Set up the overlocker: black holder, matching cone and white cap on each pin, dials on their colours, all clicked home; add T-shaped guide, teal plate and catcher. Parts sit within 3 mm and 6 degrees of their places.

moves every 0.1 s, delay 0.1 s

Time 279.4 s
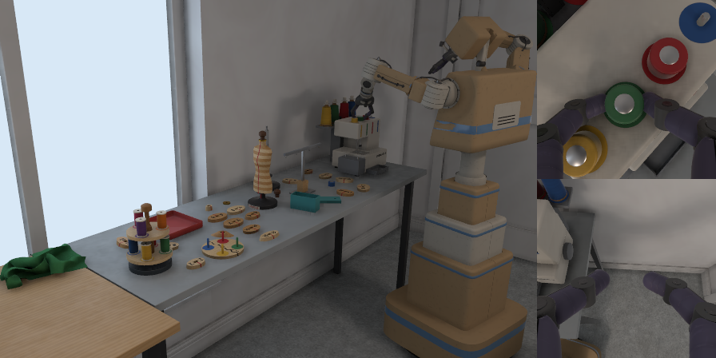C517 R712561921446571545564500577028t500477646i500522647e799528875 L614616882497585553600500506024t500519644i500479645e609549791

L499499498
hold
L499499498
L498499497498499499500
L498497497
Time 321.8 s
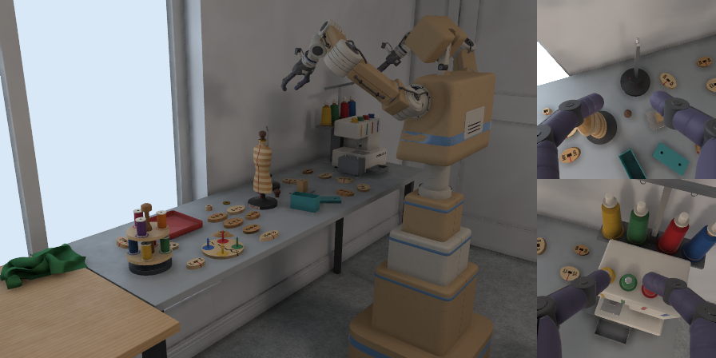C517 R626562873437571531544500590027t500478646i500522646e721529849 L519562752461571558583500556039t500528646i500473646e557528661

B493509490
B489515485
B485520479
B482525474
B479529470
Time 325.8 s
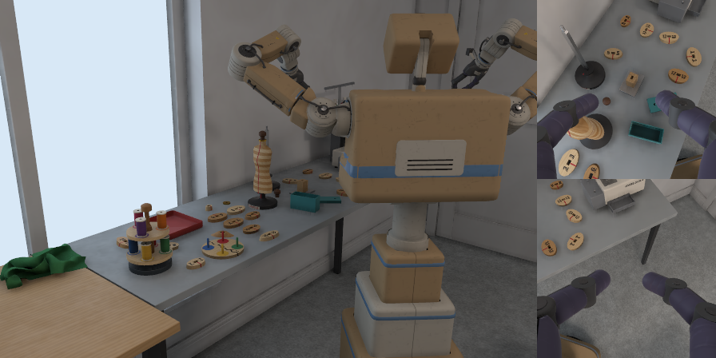C517 R680562740478571567595500531027t500478646i500522646e729529655 L522569733514571569598500480057t500538646i500464646e479529644

L517545506500498500500t500532500i500467500
L518547506501498500500
L518547506501498500500e509511523
L517546505500497499500
L518547505500497499500
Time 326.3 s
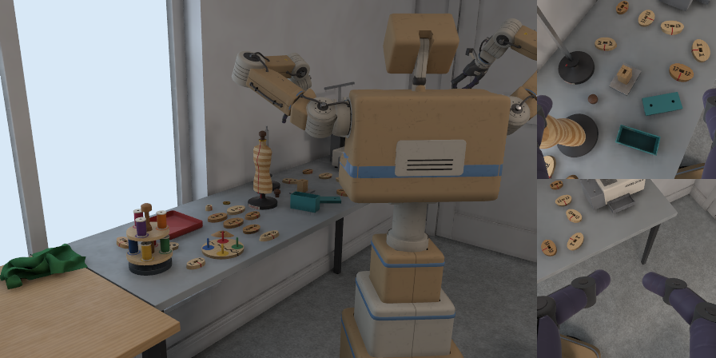C517 R680562740478571567595500531027t500478646i500522646e729529655 L530593737511571570599501484126t500575646i500427647e481536654

L518546506500498500500
L518546506501498500500
L518546506501497500500
L517546506500497500500e522523527
L518547506500497500500e523527525
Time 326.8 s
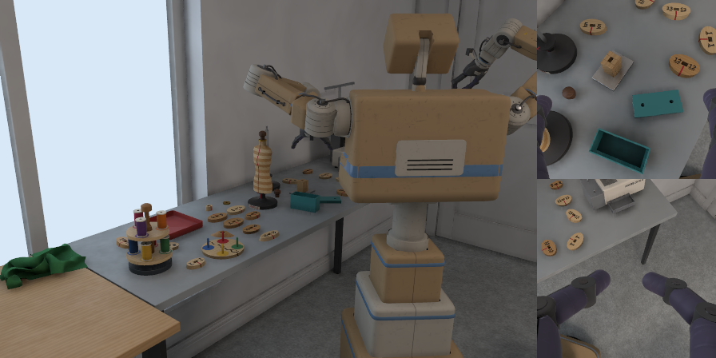C517 R680562740478571567595500531027t500478646i500522646e729529655 L541622742507571570600500490126t500575646i500426647e490546670

L517546506501498500500e523530523
L517547506501498500500
L517546507500498500500
L518546507500498500500
L517545506501498499500
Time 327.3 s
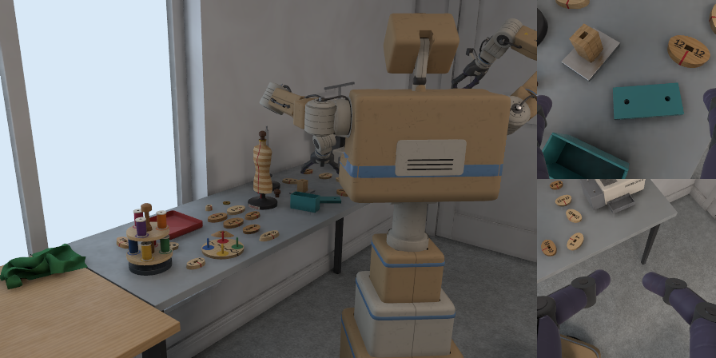C517 R681562740478571567595500531027t500478646i500522646e729529654 L551649746503571570600500495126t500575646i500426647e504563682

L516544506501498499500
L513535505
L509526504500499500500
L505514502
L501503500
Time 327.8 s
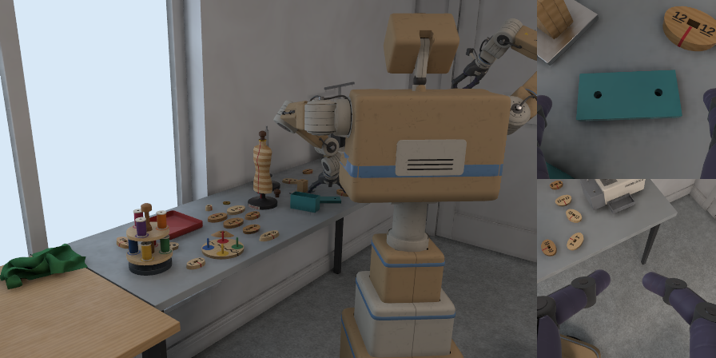C517 R681562740478571567595500531027t500478646i500522646e729529654 L559669749501571570600500499126t500575646i500426647e516579685

hold
hold
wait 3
L498498500
hold
L499499499
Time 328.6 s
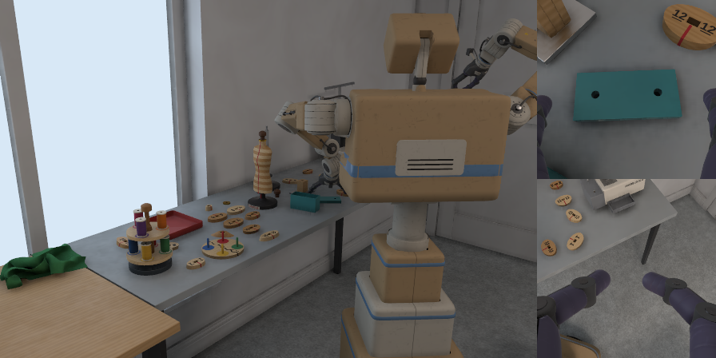C517 R681562740478571567595500531027t500478646i500522646e729529654 L559669749501571570600500498126t500575646i500426647e517580685

hold
hold
L500509504
L500520508e509521498
L500522509e510524497
L499518508
